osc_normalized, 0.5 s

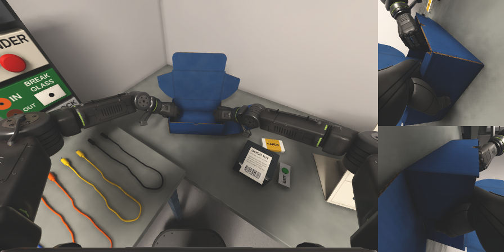R 617 -148 32, 71 -4 -70, 6 100 0, 0, tips 7 34 104, 17 45 105, 3 44 106, -10 44 102, -25 43 93. L 612 81 33, 45 -4 -89, 3 100 -3, 5, tips 13 -31 103, 18 -48 105, 3 -49 103, -10 -50 102, -23 -49 92. Base. Head 0 50. Camera 129 0 543, 64 0 -77, 0 -100 0

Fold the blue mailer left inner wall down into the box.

[0.000, 0.000, 0.000, 0.000, 0.000, 0.000, 1.00, 0.000, 0.000, 0.000, 0.000, 0.000, 0.000, 0.000, 0.000, 0.000, 0.000, 0.000, 0.000, 0.000, 0.000, 0.000, -0.005, 0.004, -0.039, 0.000, 0.000, 0.000, 0.99, -0.006, 0.000, -0.002, -0.003, -0.019, 0.011, -0.002, -0.017, 0.011, -0.001, -0.012, 0.008, -0.006, -0.007, 0.005, 0.000, 0.000, 0.000, 0.000, 0.000]
